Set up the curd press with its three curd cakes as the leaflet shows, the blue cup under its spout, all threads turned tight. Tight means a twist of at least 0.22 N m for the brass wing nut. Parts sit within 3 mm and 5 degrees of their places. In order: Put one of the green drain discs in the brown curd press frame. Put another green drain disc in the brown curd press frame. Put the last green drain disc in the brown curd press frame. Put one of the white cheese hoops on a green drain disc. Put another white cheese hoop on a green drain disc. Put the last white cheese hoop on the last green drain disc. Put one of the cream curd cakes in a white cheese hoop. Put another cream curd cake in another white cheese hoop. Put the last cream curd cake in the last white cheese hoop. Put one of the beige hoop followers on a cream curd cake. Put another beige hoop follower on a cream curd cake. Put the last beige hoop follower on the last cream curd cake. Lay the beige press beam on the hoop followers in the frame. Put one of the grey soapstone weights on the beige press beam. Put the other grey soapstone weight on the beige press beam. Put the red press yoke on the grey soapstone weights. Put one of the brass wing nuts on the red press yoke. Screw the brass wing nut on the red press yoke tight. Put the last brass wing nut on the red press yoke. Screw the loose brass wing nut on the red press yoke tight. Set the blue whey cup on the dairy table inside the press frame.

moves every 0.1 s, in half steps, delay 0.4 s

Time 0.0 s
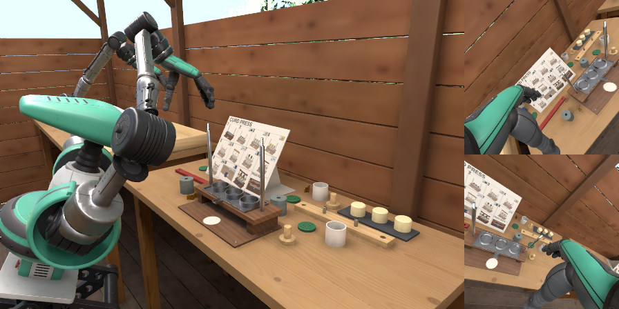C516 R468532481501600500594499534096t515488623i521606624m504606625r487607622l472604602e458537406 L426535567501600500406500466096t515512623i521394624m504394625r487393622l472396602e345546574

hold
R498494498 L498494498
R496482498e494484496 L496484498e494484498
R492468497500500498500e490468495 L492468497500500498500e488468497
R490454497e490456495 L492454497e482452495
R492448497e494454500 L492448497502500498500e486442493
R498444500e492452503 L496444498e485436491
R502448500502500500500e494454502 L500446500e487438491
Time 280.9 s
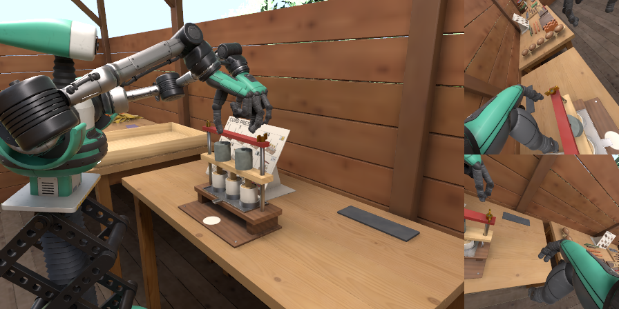C516 R501540447501600500599499510060t515509624i523584625m506584625r490540566l479539559e423520383 L512548517495600505424493564079t516498625i524407627m506403625r490460566l479461559e438530585

L461530609506494496500
L461528609508494495500
L461532609508496495500
L461530609508496493500
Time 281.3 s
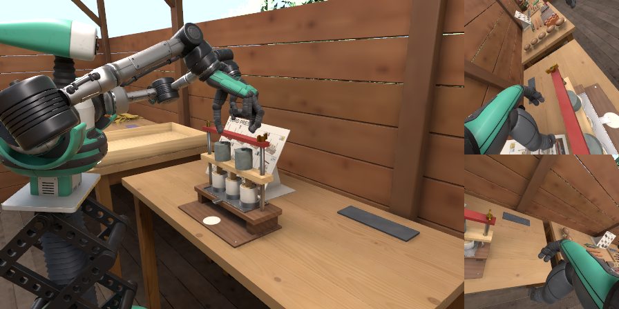C516 R501540447501600500599499511060t515509624i523584625m506584625r490540566l479539559e423520383 L506553538498600506422494562067t515493624i524412626m506412625r490460566l479461559e427536603

L461530609508494493500
L459530609510494493500
L459530607510494493500
L457528607510494493500
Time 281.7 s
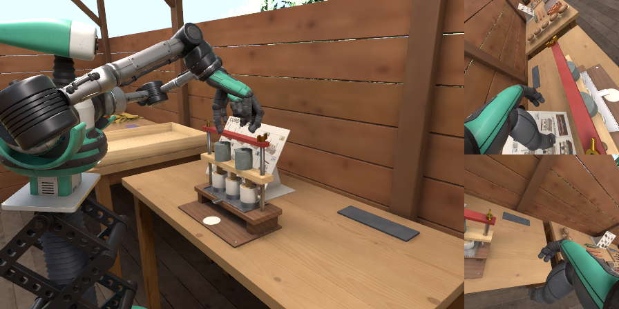C516 R501540447501600500599499510060t515509624i523584625m506584625r490540566l479539559e423520383 L499560561502599511420495559065t515493624i524413625m506413625r490460566l479461559e411540616

L455528607510494493500
L451528605510494493500
L451528605510492493500
L449528604510490493500
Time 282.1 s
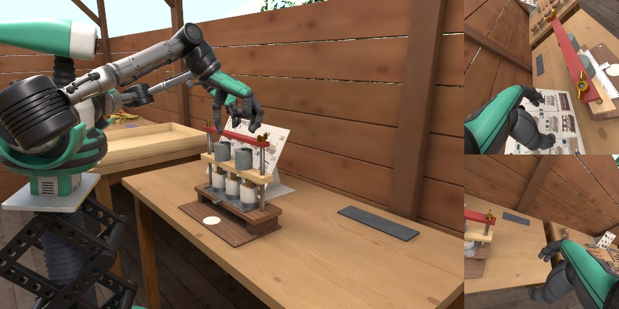C516 R501540447501600500599499511060t515509624i523584625m506584625r490540566l479539559e423520383 L491566583507598517417496555065t515493624i524413625m506413625r490460566l479461559e393541623

L449528604510490493500
L449528604510490493500
L449526606510490493500e429490493
L451528603510488493500
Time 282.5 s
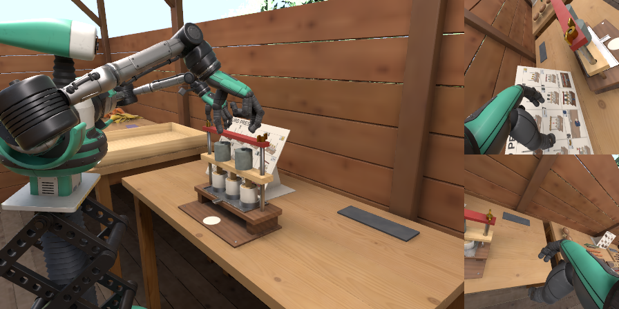C516 R501540447501600500599499511060t515509624i523584625m506584625r490540566l479539559e423520383 L482571605511596524414497551065t515493624i524413625m506413625r490460566l479461559e374539626

L453530605510488493500
L459536605510488495500
L467542606510490495500
L483550603510490495500
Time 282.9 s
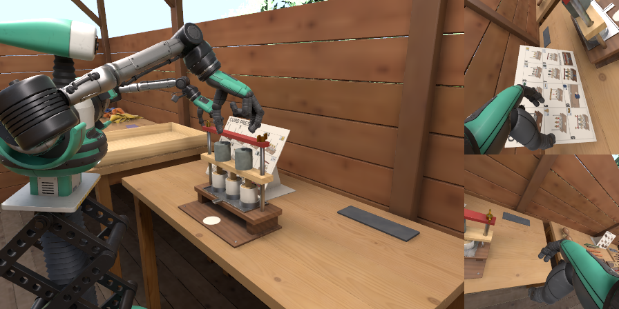C516 R501540447501600500599499510060t515509624i523584625m506584625r490540566l479539559e423520383 L473577624513594531411498545065t515493624i524413625m506413625r490460566l479461559e363536625

L495558603510490495500
L510564598510492495500
L522570593510492495500
L532574584508494495500
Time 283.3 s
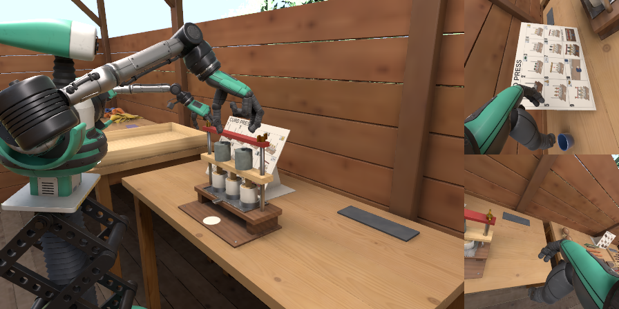C516 R501540447501600500599499510060t515509624i523584625m506584625r490540566l479539559e423520383 L464585649515591538407499537065t515493624i524413625m506413625r490460566l479461559e354535624

L533574578508494497500
L528564564506496498500
L523552545
L512532523
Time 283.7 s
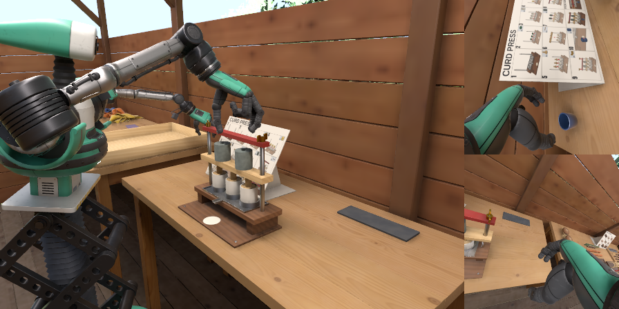C516 R501540447501600500599499510060t515509624i523584625m506584625r490540566l479539559e423520383 L467598668515588544405500532065t515493624i524413625m506413625r490460566l479461559e364538626

L507514508
hold
hold
hold
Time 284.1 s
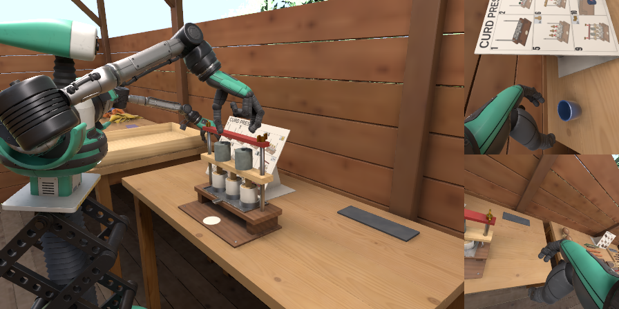C516 R501540447501600500599499510060t515509624i523584625m506584625r490540566l479539559e423520383 L472611681515587547404500530065t515493624i524413625m506413625r490460566l479461559e374543626

hold
L505524492
L511548483
L509566483
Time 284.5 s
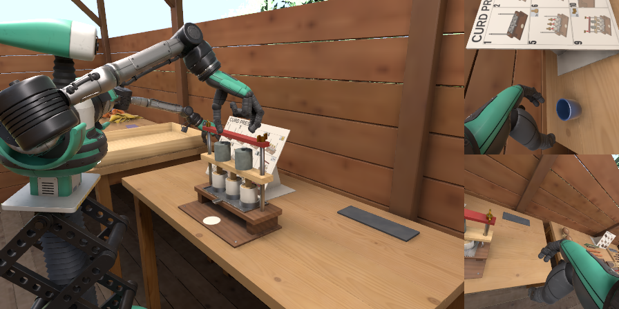C516 R501540447501600500599499510060t515509624i523584625m506584625r490540566l479539559e423520383 L473611681515587547404501530065t515493624i524413625m506413625r490460566l479461559e375543626

L505564492
L500554498
L500540500
L500520500
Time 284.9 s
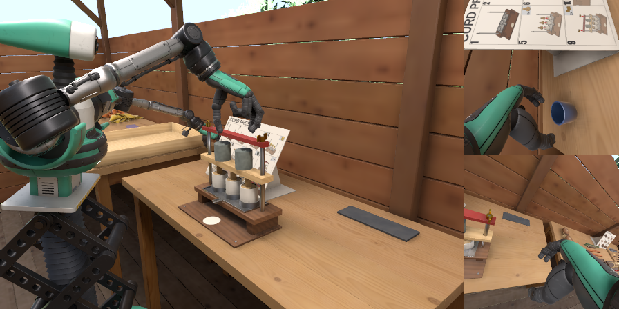C516 R501540447501600500599499510060t515509624i523584625m506584625r490540566l479539559e423520383 L474619679515587547405500530065t515493624i524413625m506413625r490460566l479461559e378545626

hold
L500500500
hold
hold
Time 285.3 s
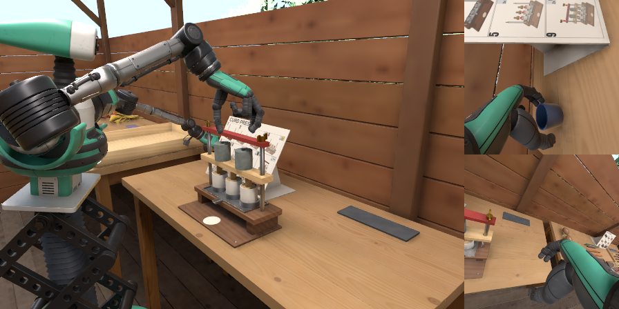C516 R501540447501600500599499510060t515509624i523584625m506584625r490540566l479539559e423520383 L474628678515587547405501530065t515493624i524413625m506413625r490460566l479461559e381549625

Lt500495500i500505500m500505500
hold
Lt500495500i500505500m500505500
Lt500496500i500505500m500505500
Lt500496500i500505500m500505500
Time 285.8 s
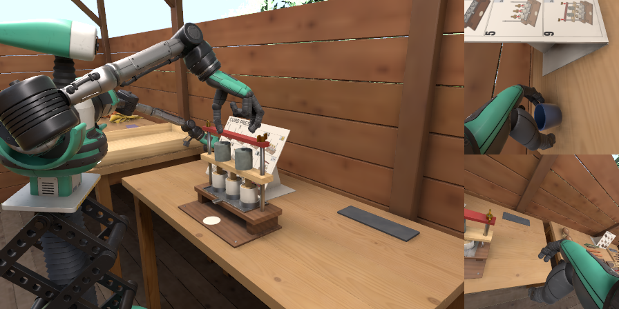C516 R501540447501600500599499510060t515509624i523584625m506584625r490540566l479539559e423520383 L474628678515587547404501530063t515492624i524415625m506414625r490460566l479461559e381549625

Lt500496500i500505500m500505500
Lt500496500i500505500m500505500
Lt500499500i500501500m500501500
Lt501493500i500503500m500503499r500500499l500500499
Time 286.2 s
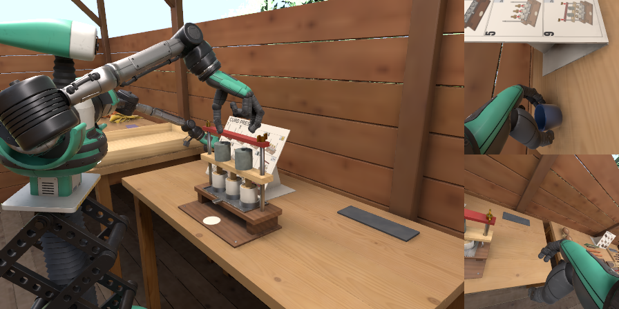C516 R501540447501600500599499510060t515509624i523584625m506584625r490540566l479539559e423520383 L474628678515587547405501530050t515486624i524422625m506421626r490460566l479461559e381549625

Lt501486498i499505499m500506498r500500497l501500497
Lt501481497i499508499m500508498
Lt501483497m500508498r500500497l501499497
L500486500t501482497i499510498m500510498r500500497l501500498
L500466500l500500498
L500436500r500500497l500500498
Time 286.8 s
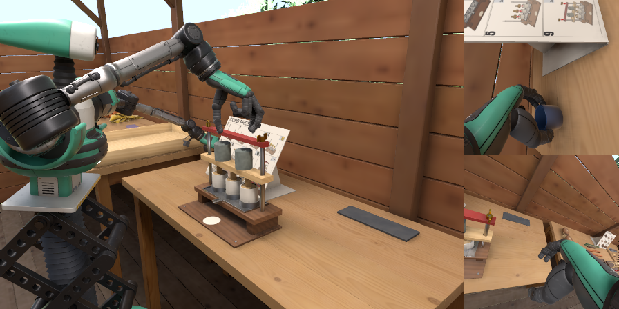C516 R501540447501600500599499510060t515509624i523584625m506584625r490540566l479539559e423520383 L474628678515587547405501530046t515484624i523424626m506423625r490460563l479461557e381549625

L498408498
L498388498r500499497l500499498
L500382500500502500500
L500382496500506500500
